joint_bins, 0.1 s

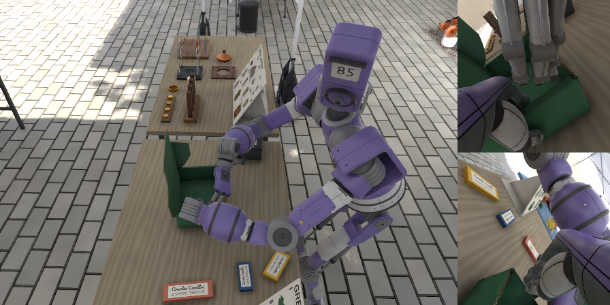R joints 62 27 -47 110 58 -57 -46, 492 42 106, 45 22 -86, -5 98 21, 0, tips 14 41 124, 22 49 125, 4 53 125, -13 51 121. L joints 75 17 -40 64 74 -84 -67, 556 50 37, 0 0 -100, 6 100 0, 4, tips 16 -39 122, 22 -57 124, 4 -57 124, -12 -57 120. Torso joints 429. Base. Camera 574 856 1108, -12 -73 -67, -99 14 1

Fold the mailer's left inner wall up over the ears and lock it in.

128 128 128 128 128 128 128 0 128 128 128 128 128 128 128 128 128 128 128 128 128 128 128 128 128 128 128 1 128 129 129 127 127 129 128 128 128 128 128 128 128 128 128 128
